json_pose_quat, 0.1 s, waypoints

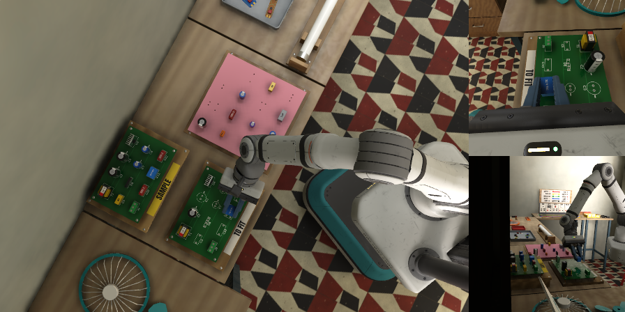R 363 480 50, -37 66 -66, 87 49 1, 20. Camera 373 453 1430, 7 -5 -100, -61 -79 0
{"arm": {"position": [0.363, 0.480, 0.050], "rotation": [0.355, -0.458, -0.787, -0.211], "gripper": 0.020}}

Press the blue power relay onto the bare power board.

{"arm": {"position": [0.358, 0.487, 0.040], "rotation": [0.348, -0.489, -0.768, -0.223], "gripper": 0.000}}
